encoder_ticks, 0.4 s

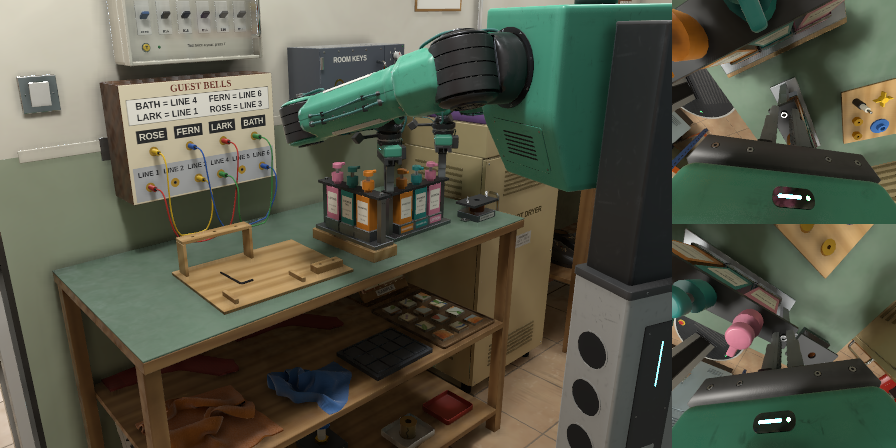R joints 76 19 -89 67 -100 82 -13, 703 -95 154, -1 0 -100, 88 -47 -1, 9. L joints 70 28 -82 87 -107 87 134, 628 118 156, 0 -1 -100, 97 -24 0, 17. Torso joints 751. Base. Camera -809 821 594, 88 -33 -32, -36 -93 -2
2917,2261,1036,2813,906,2981,1904,9,2847,2370,1111,3039,827,3035,3572,17,751,0,0,2048

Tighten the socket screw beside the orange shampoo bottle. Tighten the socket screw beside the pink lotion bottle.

2901,2258,1064,2811,876,2996,2510,0,2836,2367,1126,3037,816,3047,3744,1,751,0,0,2048
